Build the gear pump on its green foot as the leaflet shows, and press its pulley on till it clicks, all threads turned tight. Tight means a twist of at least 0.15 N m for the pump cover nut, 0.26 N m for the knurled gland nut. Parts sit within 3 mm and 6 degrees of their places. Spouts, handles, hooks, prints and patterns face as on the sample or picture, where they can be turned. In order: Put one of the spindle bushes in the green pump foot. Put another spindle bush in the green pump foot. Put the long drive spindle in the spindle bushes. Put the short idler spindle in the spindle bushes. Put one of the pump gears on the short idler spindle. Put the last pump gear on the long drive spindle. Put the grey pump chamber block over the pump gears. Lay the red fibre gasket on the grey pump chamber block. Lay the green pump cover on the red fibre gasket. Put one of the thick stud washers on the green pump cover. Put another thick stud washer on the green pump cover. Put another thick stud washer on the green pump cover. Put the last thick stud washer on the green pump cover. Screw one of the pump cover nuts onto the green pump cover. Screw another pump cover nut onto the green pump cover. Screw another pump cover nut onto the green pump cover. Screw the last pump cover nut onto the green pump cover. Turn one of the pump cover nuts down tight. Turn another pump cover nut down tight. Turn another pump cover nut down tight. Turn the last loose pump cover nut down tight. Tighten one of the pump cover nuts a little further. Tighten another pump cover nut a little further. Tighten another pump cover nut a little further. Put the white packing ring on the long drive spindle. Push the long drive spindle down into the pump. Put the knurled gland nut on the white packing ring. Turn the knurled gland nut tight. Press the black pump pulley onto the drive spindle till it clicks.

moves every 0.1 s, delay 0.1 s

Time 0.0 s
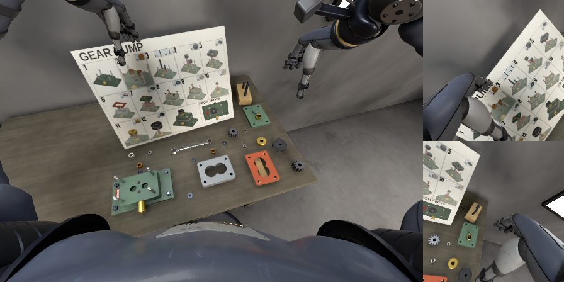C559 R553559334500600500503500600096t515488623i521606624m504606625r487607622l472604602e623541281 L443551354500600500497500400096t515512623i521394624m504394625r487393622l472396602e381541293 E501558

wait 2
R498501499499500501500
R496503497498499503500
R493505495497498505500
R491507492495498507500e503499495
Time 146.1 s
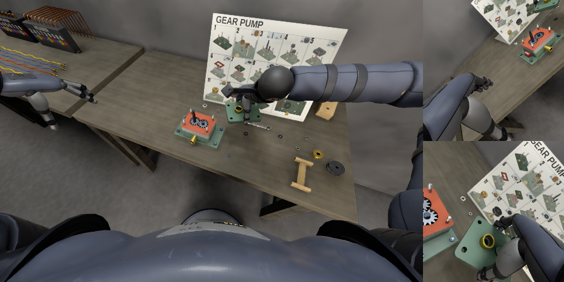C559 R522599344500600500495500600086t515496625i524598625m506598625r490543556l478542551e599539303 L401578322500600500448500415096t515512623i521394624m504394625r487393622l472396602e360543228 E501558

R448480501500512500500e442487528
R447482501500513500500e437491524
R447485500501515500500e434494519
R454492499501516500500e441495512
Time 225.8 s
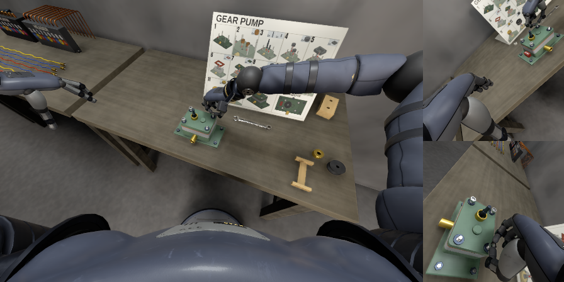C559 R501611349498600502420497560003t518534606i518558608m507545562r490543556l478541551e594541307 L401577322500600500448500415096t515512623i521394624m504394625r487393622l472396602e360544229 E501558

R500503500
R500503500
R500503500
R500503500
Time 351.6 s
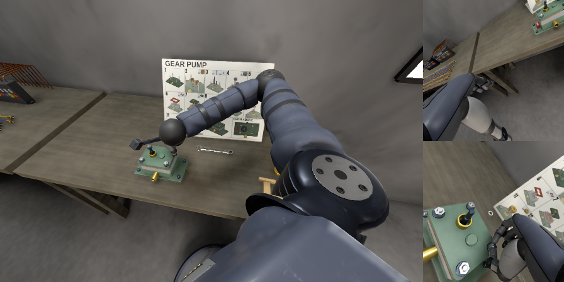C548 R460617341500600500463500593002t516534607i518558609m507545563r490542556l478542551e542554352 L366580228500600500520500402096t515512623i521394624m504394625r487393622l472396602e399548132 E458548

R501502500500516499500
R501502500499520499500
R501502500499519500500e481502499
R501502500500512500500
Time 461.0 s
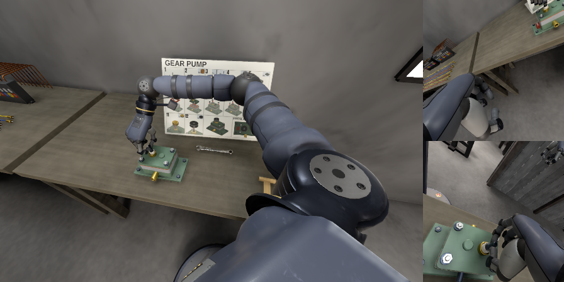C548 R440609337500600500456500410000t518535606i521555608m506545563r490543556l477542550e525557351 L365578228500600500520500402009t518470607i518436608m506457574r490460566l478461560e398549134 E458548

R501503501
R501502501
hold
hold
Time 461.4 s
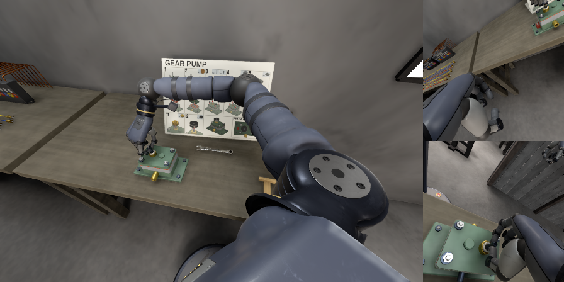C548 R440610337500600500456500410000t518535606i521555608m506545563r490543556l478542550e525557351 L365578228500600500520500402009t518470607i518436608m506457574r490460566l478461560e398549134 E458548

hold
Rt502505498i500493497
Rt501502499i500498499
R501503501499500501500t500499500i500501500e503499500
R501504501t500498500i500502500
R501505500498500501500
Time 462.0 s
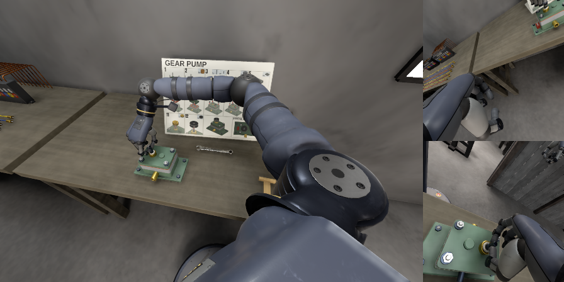C548 R440611337500600499456499410001t518534606i521556608m506545563r490543556l478542550e525558351 L365579228500600500520500402009t518470607i518436608m506457574r490460566l478461560e398549133 E458548

R501506500498500501500
R500506501498500501500
R500505501498500501500t500501500
R500504500t500502500
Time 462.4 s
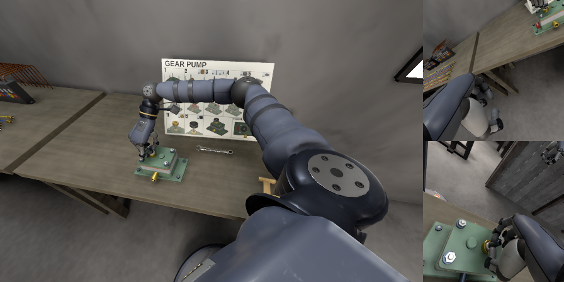C548 R440614337498600496456495410003t518533606i521558608m506545563r490543556l478542550e526560351 L365579228500600500520500402009t518470607i518436608m506457574r490460566l478461560e398549133 E458548

R500504500
R500506500
R501509500
R501511501500500500500i500499500
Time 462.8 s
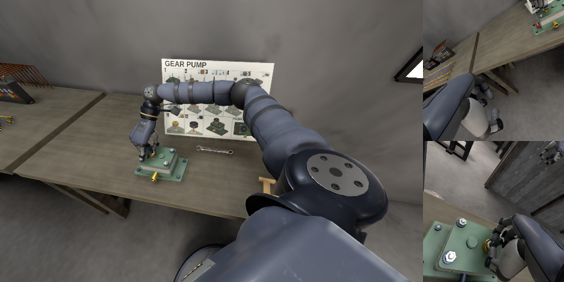C548 R440615337498600495456495410002t518534605i521558608m506545563r490543556l478542550e526561351 L365579228500600500520500402009t518470607i518436608m506457574r490460566l478461560e398549134 E458548

R500512501
R500515501
R501517501
R501517501i499498501
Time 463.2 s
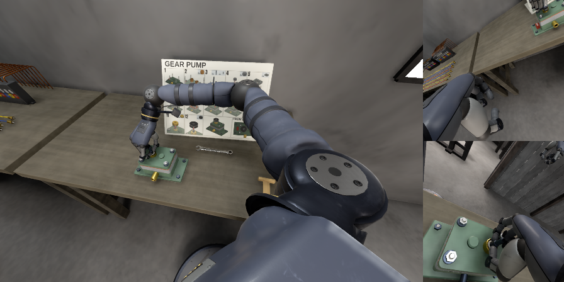C548 R439616337497600495456494411002t518535604i521558607m506545563r490543556l477542550e525562352 L365579228500600500520500402009t518470607i518436608m506457574r490460566l478461560e397550134 E458548

Ri497499501m500499511r500497510l502498509
Rt500503500i498497499m500499509r500497508l502498507
Rt501506499i499494498m500500503r500499503l501499503
Rt501505499m500500498r500501497l500501498
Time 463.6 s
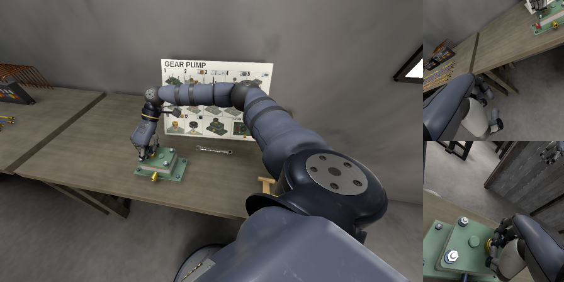C548 R440616337497600495456494410000t517536603i519559606m506543571r490540564l479539557e525562352 L365579228500600500520500402009t518470607i518436608m506457574r490460566l478461560e397550134 E458548

R499514501t500501500i500498500r500500498l500500498
R499513501t500499501i500500501m500499500l500499500
R498510501t500497501i500502501r500500501l500500501
R497505501t500495501i500503501
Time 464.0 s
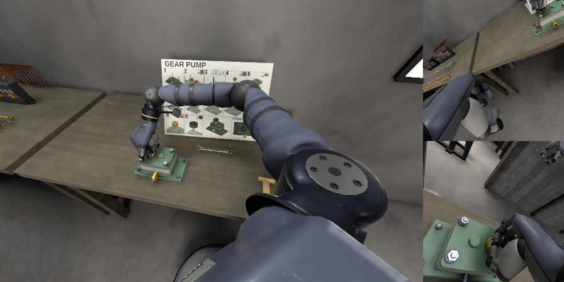C548 R440616337497600495456495410001t517535603i519560605m506543570r490541561l478539556e525562351 L365578228500600500520500402009t518470607i518436608m506457574r490460566l478461560e397550134 E458548

R496501502t500494503i500504501
R497495502t500496502i500504502
R498488501t500498501i500503501e499491501
R499481500t500498501i499502501m500500502r500499502l501499501e501489501
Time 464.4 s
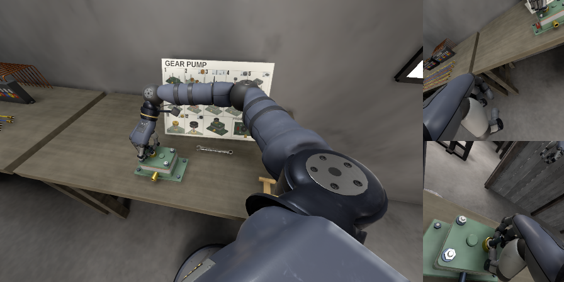C548 R440613337498600495456495410009t517530605i519564606m506543570r490541562l478540556e525559351 L365578228500600499520499402009t518470607i518436608m506457574r490460566l478461560e398549133 E458548

R500478499m500500503r500500502l501499502e500489501
R500479500t500498501i499501501m500501503r500500502l501499502e499489501
R500488500t500499501i499501501m500501502r500500502
Rl500500501
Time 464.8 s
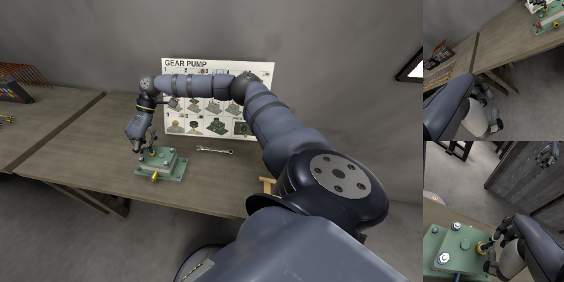C548 R439604337498600495456495410012t518528606i518566607m506544573r490541564l479539558e525554351 L365577228500600500520500402009t518470607i518436608m506457574r490460566l478461560e397549134 E458548

Rm500500501r500500502
hold
R501500500e500496500 Le502492498
R500496500
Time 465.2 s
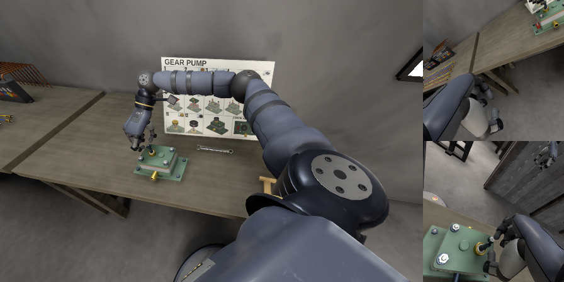C548 R439605337498600495456495410012t518528606i518566608m506544574r490541566l478539559e525556351 L365578228500600500520500402009t518470607i518436608m506457574r490460566l478461560e398550133 E458548

R500491500
R500487500
R500485500
R500491500
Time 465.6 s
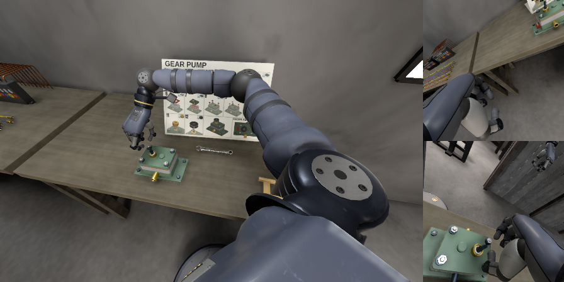C548 R439600337498600495456495410012t518528606i518566608m506543574r490541566l478539559e525553351 L365579228500600499520500402009t518470607i518436608m506457574r490460566l478461560e398549133 E458548

R501497500
hold
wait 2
Rt500497504i499504506m500500504
Rt500487514i500516515m499505523
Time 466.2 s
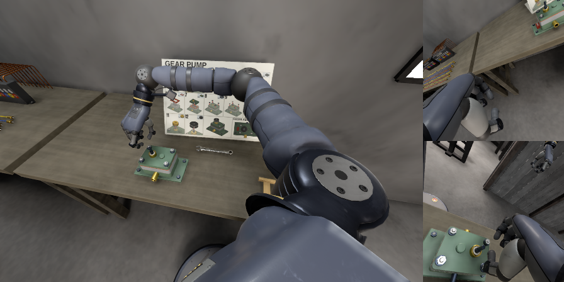C548 R439600337498600495456495410012t518528606i518567608m506543574r490541566l478539559e525553351 L365579228500600500520500402009t518470607i518436608m506457574r490460566l478461560e398549133 E458548

Rt501475518i502530516m498522542
Rt498469512i506531508m499554543
Rt499474503i506520501m500552526
Rt497486498i504509499m502538507
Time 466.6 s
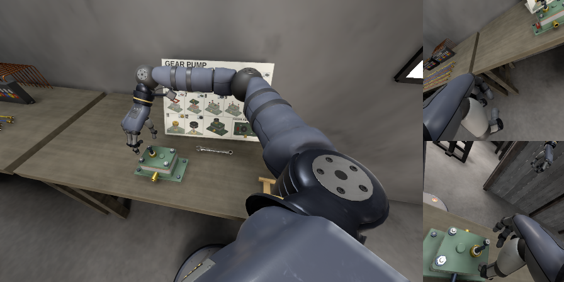C548 R439600337498600495456495410088t517494625i522603625m505590626r490541566l478539559e525553351 L365579228500600500520500402009t518470607i518436608m506457574r490460566l478461560e398549133 E458548

Rt498494498m502516499
Rt499498499m501507499
hold
hold
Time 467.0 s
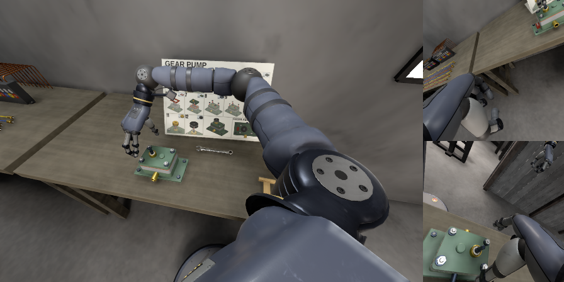C548 R439600337498600495456495410096t515488623i523605625m506606625r490541566l478539559e525553351 L365579228500600500520500402009t518470607i518436608m506457574r490460566l478461560e398549133 E458548

hold
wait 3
R510498499500502500500t500512502i500493501m500493500
R523496498500505500500t500517502i500487501m500488500
R537498497500505500500t500515501m500488500e542496503
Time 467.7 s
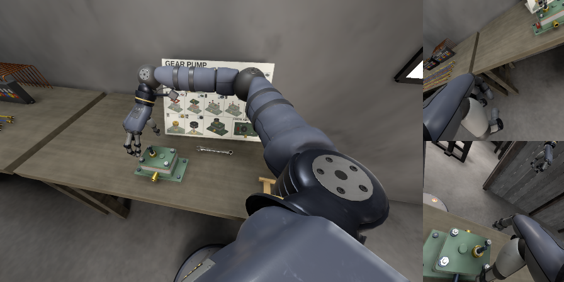C548 R446599337498600496452495413079t515501625i523593627m506597625r490541566l478539559e531553352 L365579228500600500520500402009t518470607i518436608m506457574r490460566l478461560e398549133 E458548

R547502495500504500500t500511500m500488500e551497500
R553505495500504500500t500511500i501493499m500488500
R554506495501503499500t500507500i501490500m500488500
R553507495500503499500t500505500i500489500m500495500
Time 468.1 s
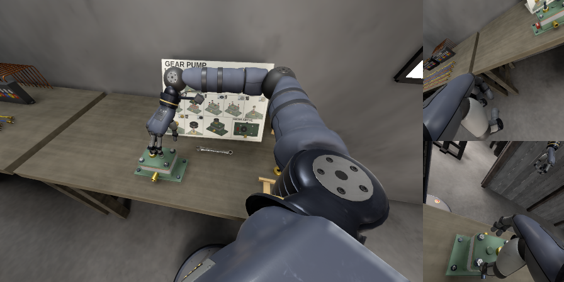C548 R465601335498600497448496415057t515512625i524585626m506584625r490541566l478539559e554553350 L365579228500600500520500402009t518470607i518436608m506457574r490460566l478461560e398549133 E458548

R553509495500503499500i500496500m500495500
R553511495500503499500t500499500i500500499m500499500
R553513496500503500500t500505499i500498499m500496499r500500499
R552516496500503500500t500501500i500498500m500498500r499500500
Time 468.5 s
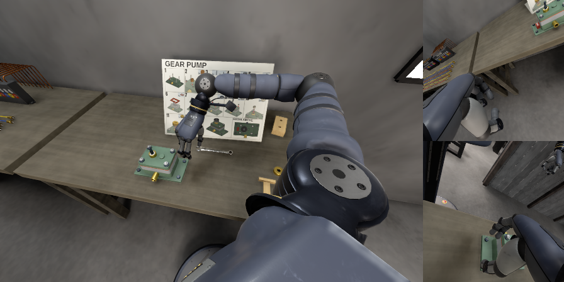C548 R491607332497600497443496418049t515516624i524580625m506579625r490541566l478539559e577554342 L365579228500600500520500402009t518470607i518436608m506457574r490460566l478461560e398549133 E458548

R551518497500502499500t500507499i500496500m500496499r500500499
R551520498500502499500t500499500i500499500m500500501r500499500
R551520498501503499500
R552516498501504499500
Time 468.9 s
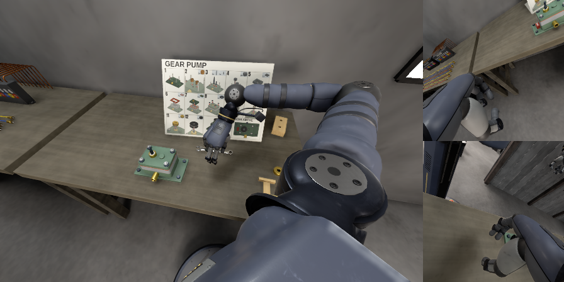C548 R511614331498600498440498420047t515516624i524578625m506578625r490540566l478539559e596552328 L365579228500600499520500402009t518470607i518436608m506457574r490460566l478461560e398549133 E458548

R553511498500505499500e534493461
R553506498500505499500r500501500e531494458
R553504499500505499500e527494457
R554502499500505499500e524492456
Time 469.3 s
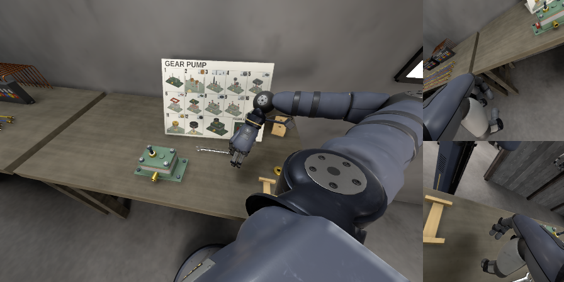C548 R537618330499600499433498425048t515515624i524578625m506579626r490540566l478539559e610549309 L365579228500600500520500402009t518470607i518436608m506457574r490460566l478461560e398549133 E458548

R555501498500506499500e520492455
R555502498501506499500e515492458
R553504498501506499500e511494462
R548509499500507499500e508497469
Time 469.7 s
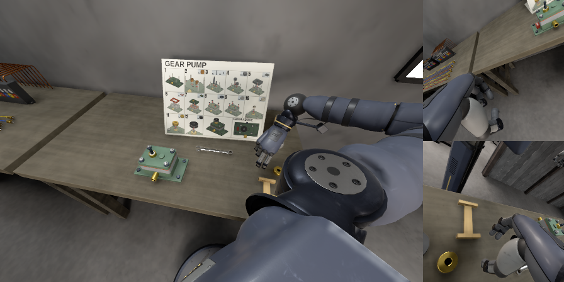C548 R558618330499600500428499431048t515515624i524578625m506579626r490540566l478539559e617546290 L365579228500600500520500402009t518470607i518436608m506457574r490460566l478461560e398549133 E458548

R541516499500507499500e505498478
R525521500500505499500
R510521500500503499500
R501513500
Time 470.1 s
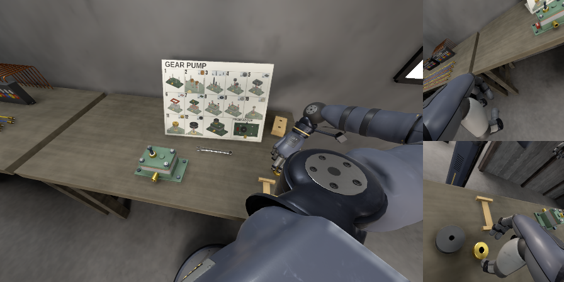C548 R569628329500600500422500437048t515515624i524578625m506579626r490540566l478539559e618546285 L365579228500600499520499402009t518470607i518436608m506457574r490460566l478461560e398549133 E458548

R499504500
hold
hold
R500504500
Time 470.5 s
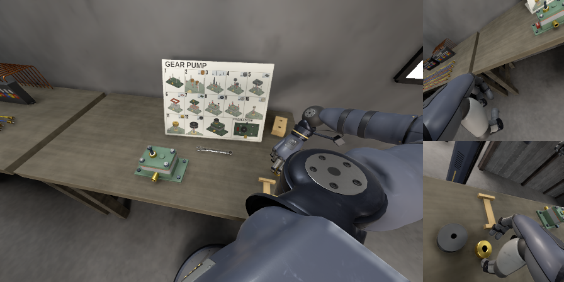C548 R569628329500600500422500437048t515515624i524578625m506579626r490540566l478539559e618546285 L365579228500600500520500402009t518470607i518436608m506457574r490460566l478461560e398549133 E458548

R500508500
R500511500
R500512500
R500511500
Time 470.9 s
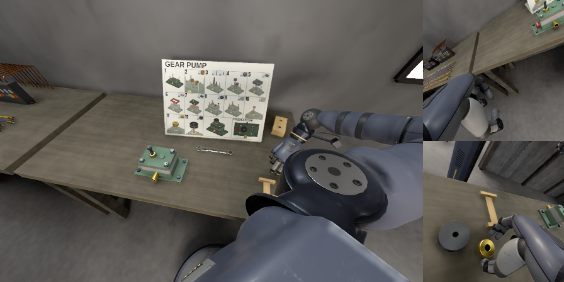C548 R569632329500600500422500437048t515515624i524578625m506579626r490540566l478539559e618547287 L365579228500600499520500402009t518470607i518436608m506457574r490460566l478461560e398549133 E458548

R500509500
R500505500
hold
hold
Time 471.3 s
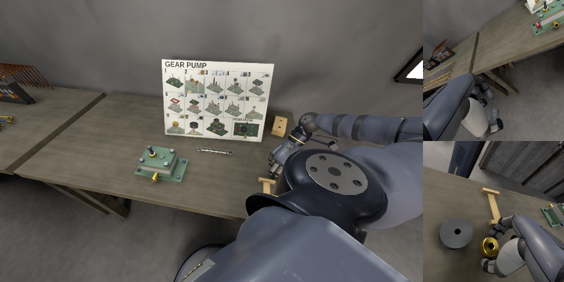C548 R569635329500600500422500437048t515515624i524578625m506579626r490540566l478539559e617547288 L365579228500600500520500402009t518470607i518436608m506457574r490460566l478461560e398549133 E458548

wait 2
Rt500505500i500495500m500494499
hold
Rm500495500
Rt500504500i500496500m500496500
Ri500496500m500496500
